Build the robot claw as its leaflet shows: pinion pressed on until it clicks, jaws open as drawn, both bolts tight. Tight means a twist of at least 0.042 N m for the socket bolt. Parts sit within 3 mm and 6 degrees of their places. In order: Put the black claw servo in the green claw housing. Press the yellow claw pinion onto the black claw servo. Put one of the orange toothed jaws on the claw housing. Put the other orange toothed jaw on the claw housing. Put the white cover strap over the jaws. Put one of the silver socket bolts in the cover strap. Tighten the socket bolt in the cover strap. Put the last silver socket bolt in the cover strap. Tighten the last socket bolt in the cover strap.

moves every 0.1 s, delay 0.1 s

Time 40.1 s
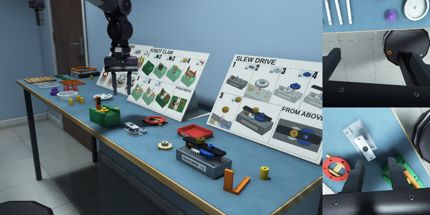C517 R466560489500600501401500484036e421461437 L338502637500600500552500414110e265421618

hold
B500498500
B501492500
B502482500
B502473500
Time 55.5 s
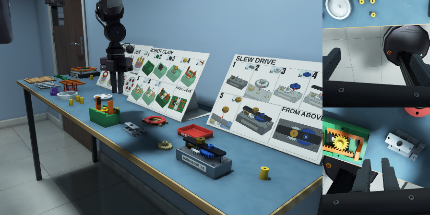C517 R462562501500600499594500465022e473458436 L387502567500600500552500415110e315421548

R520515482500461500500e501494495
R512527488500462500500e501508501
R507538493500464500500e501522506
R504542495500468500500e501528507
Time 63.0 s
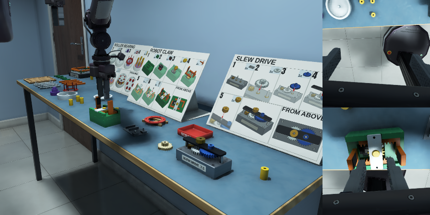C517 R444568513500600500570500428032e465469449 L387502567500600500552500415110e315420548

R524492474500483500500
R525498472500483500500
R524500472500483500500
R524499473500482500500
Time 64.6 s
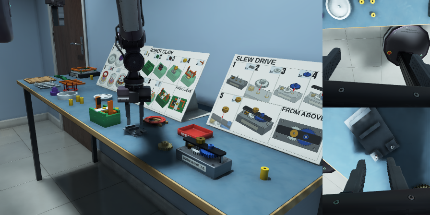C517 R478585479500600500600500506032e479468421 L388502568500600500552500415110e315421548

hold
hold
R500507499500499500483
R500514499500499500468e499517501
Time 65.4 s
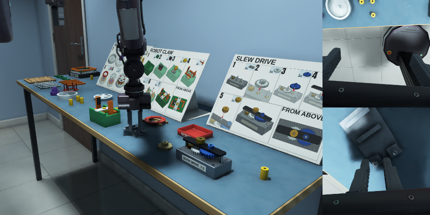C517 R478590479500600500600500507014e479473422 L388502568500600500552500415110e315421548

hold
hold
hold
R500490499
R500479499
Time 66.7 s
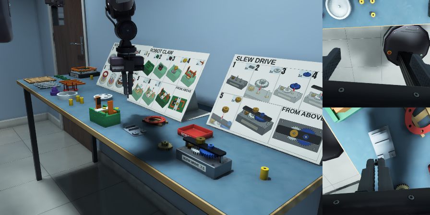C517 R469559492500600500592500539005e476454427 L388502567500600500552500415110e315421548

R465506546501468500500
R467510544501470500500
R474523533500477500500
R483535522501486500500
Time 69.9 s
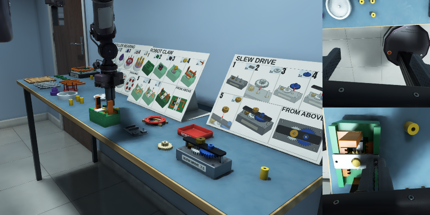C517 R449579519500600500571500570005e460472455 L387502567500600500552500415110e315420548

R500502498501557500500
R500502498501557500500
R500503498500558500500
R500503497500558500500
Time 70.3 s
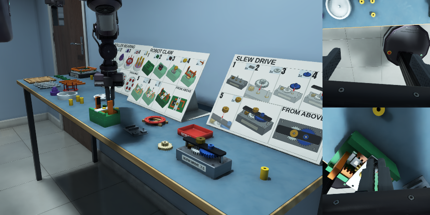C517 R449579519500600501600500491005e461480452 L387502567500600500552500415110e315420548

R500503497500558500500
R500503497500557500500
R500503497500557500500
R500503497500558500500e497507501
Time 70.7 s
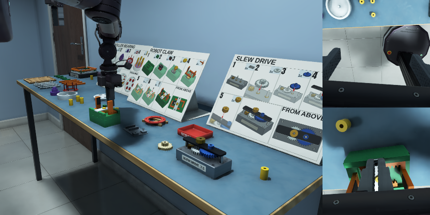C517 R449579519500600501557501418005e461487450 L387502568500600500552500415110e315420548

R500503497499558500500e497500503
R500503497499557500500e497501503
R500503497500557500500e498501502
R500503497500558500500e498501502
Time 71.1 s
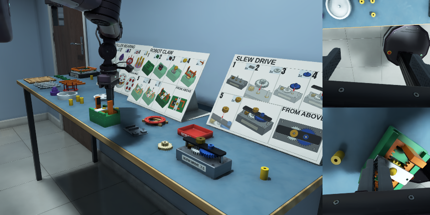C517 R449579520500600501474501403005e461488450 L387502568500600500552500415110e315421548

R500503497500558500500e497503503
R500503497499558500500e497501502
R500503497500557500500e498500503
R500503497500557500500e498502502
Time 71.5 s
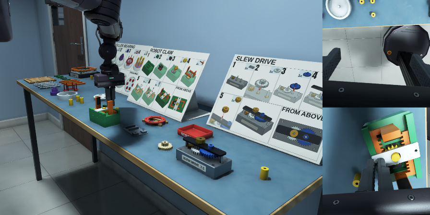C517 R449579520500600501409500458005e461488450 L387502567500600500552500415110e316420548

R500502497500558500500e498502502
R500502497500558500500e498501502
R500501497500557500500e498502502
R500501497500557500500
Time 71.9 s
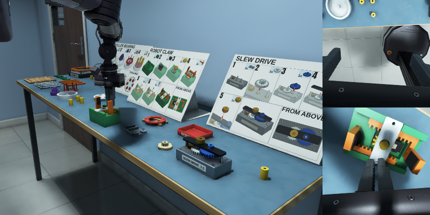C517 R449580520500600501410500543005e461488450 L387502568500600500552500415110e316420548

R500500497500554500515
R499500497500534500508
hold
hold
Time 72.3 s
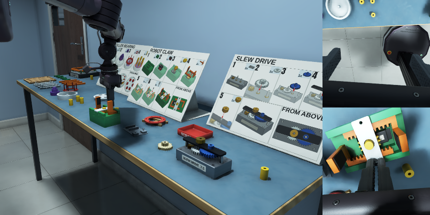C517 R450580519500600500452500588012e460492448 L388502567500600500552500415110e315420548

R500500499500496500500
R499499499500476501500e500491505
R499498499500454501500
R500498499500444500500
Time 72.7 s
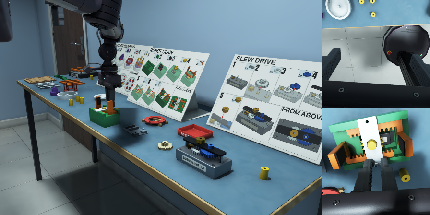C517 R449580519500600500431500573013e460491449 L388502567500600500552500415110e315420548

R500499499500443500500
R499499499500443500500
R499498499501442500500e500484506
R500499498501442500500
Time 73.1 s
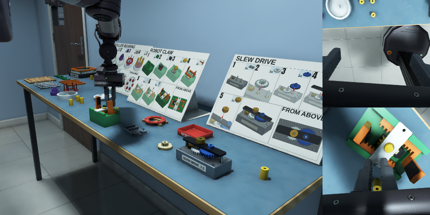C517 R449580519500600500400500495013e461485451 L388502567500600500552500415110e315420548

R500499498500443500500
R500499499500443500500e496484509
R499499499500443500500
R499499499500443500500
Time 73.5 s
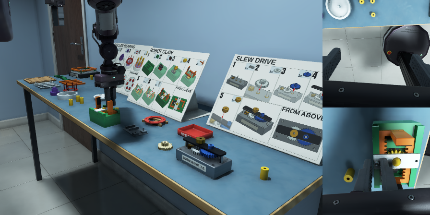C517 R450580519500600500440500420013e461478453 L388502567500600500552500415110e315420548

R500499499500443500500
R500499498501443500500
R500499498501443500500e498492504
R500499498500443500500e498500502
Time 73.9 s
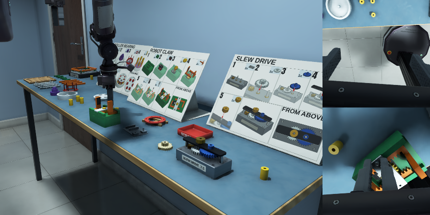C517 R449580519500600500523500403013e459471456 L387502568500600500552500415110e315420548

R499499498500442500500e499503502
R499499499500442500500e498502502
R500500499500443500500e497500502
R500499499500443500500e498502501
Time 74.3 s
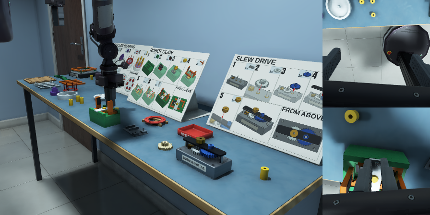C517 R449580519500600500589500455013e459471456 L388502567500600500552500415110e315420548

R499499498500443500500e499503501
R500500498500443500500e498501501
R500499498500442500500e499502501
R500498499500442500500e499502500
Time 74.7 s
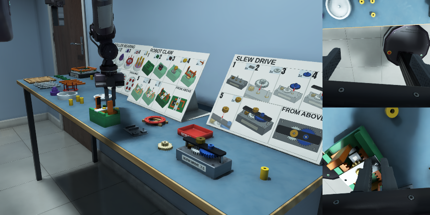C517 R450580519500600500592500539013e459471456 L387502567500600500552500415110e315420548

R499499499500447500500
R499499499500467500500e497499503
R499499498500488500500
R500500498
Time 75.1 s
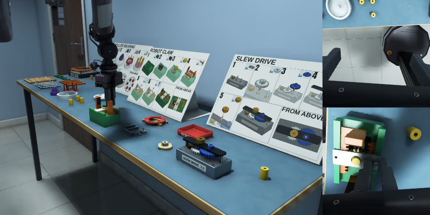C517 R449579519500600500552500586013e459470456 L387502568500600500552500415110e315420548

hold
R500499498500500500487
R499499498
hold
hold
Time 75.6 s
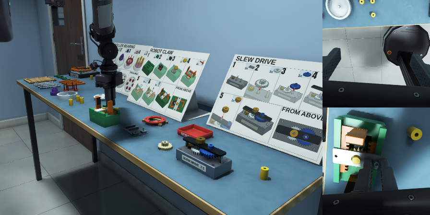C517 R449579519500600500551500586013e459470456 L388502567500600500552500415110e315420548

hold
hold
R500500499500504500500
R500500499500525500500
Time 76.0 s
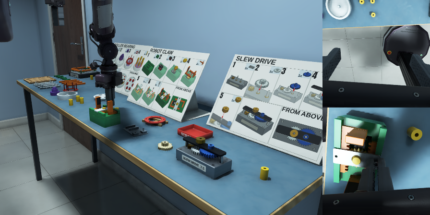C517 R449579519500600500552500585005e459470456 L387502567500600500552500415110e315420548

R500501499501546500500
R500501499501555500500
R500502498500557500500
R499502498500558500500
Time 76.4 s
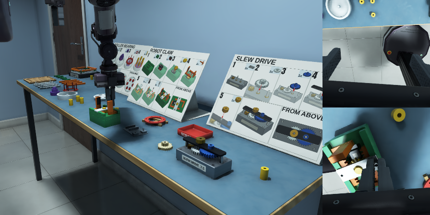C517 R449580519500600500594500534005e460475454 L388502567500600500552500415110e315420548

R499503498500558500500
R499503498500558500500
R499503498500558500500
R499503498501557500500
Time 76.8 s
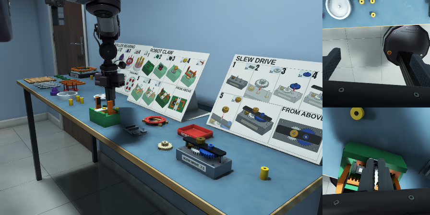C517 R450580519500600500586500449005e461483452 L387502567500600500552500415110e315420548

R499503498501557500500
R498503498500558500500e497510499
R498503498500558501500e497505502
R498503498500557501500e498501502
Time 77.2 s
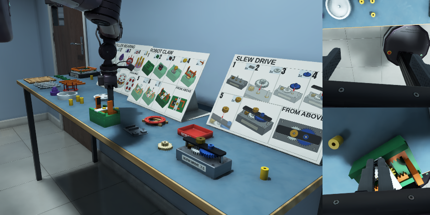C517 R450580519501600500517500401005e461488450 L387502567500600500552500415110e315421548

R498503498500557500500e498500502
R498503498500558500500e497504503
R498503498500558500500e497503503
R498503499500558500500e497501502
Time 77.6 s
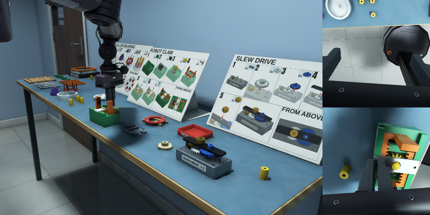C517 R450580519500600500435500424005e461489450 L387502567500600500552500415110e315420548

R499503499500557500500e497501503
R499503499501557500500e499500502
R499502499501558500500e499502500
R499502499500558500500e497504501
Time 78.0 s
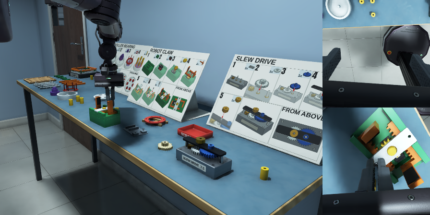C517 R450580519501600500400501500005e461488450 L387502567500600500552500415110e316421548

R499501499500558500500e498500502
R499501499501558500500
R499500499501553500514e498508499
R500500498500533500508
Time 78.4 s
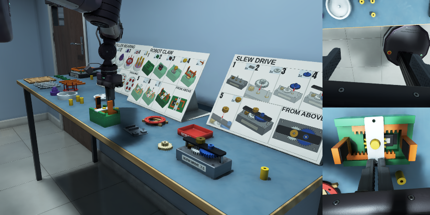C517 R449580519500600500436500577005e460490450 L387502568500600500552500415110e315421548

R500500498500512500500
hold
hold
hold
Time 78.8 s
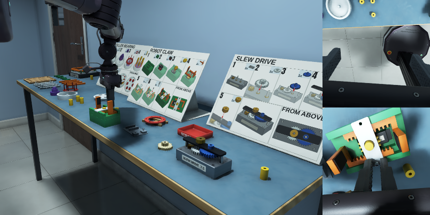C517 R450580519500600500452500588018e460491449 L387502568500600500552500415110e315420548

hold
R499499499
R499499499501496500500
R499499498501476500500
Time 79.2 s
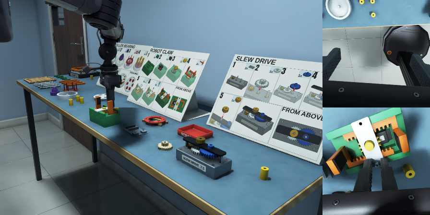C517 R449580519500600500451500587013e460491449 L388502568500600500552500415110e315420548

R500499497500454500500
R501499498500444500500e501485505
R501499499500443500500
R500499499500442500500
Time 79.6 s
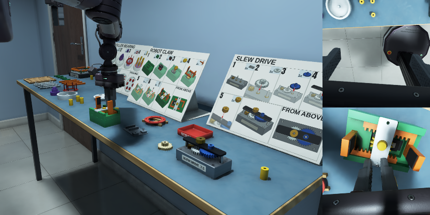C517 R450580519500600500407500537013e461487450 L388502567500600500552500415110e315420548

R498499499500443500500
R499499499500443500500e497483509
R500499499500443500500
R500498498500442500500
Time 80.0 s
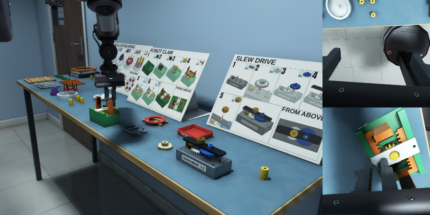C517 R450580519500600500412500453013e461481452 L388502567500600500552500415110e315420548

R499499498500443500500
R500499499500443500500e494483509
R500499499500443500500
R500499499500443500500e495491506
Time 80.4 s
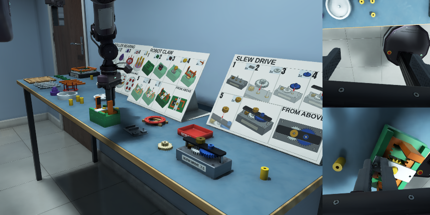C517 R450580519500600500479500402013e460473455 L388502567500600500552500415110e315420548

R499499498500443500500e498499502
R499499498500443500500e499502501
R500499498500442501500e500504499
R500499499500442501500e499503500
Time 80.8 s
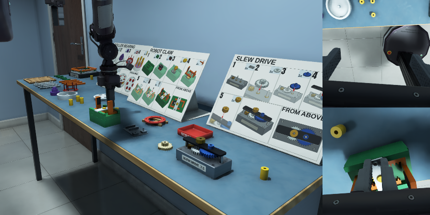C517 R450580519500600500562500421013e459470456 L387502567500600500552500415110e315420548

R500499499501443500500e500502501
R499500499501443500500e499501502
R499500498500443500500e498501503
R500499498500442500500e498500502
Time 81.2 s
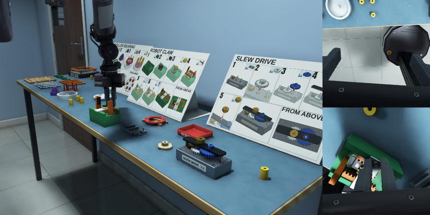C517 R450580519500600500600500497013e459471456 L387502567500600500552500415110e315421548

R500499498500443500500e498500502
R500499498500443500500e498500501
R499499499500446500500e498502501
R499499499500466500500
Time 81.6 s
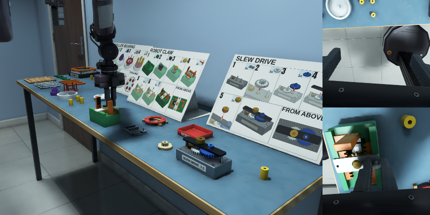C517 R450580519500600500567500574013e459470456 L388502567500600500552500415110e315420548

Re499504499
hold
R500500498
R500500499500500500487
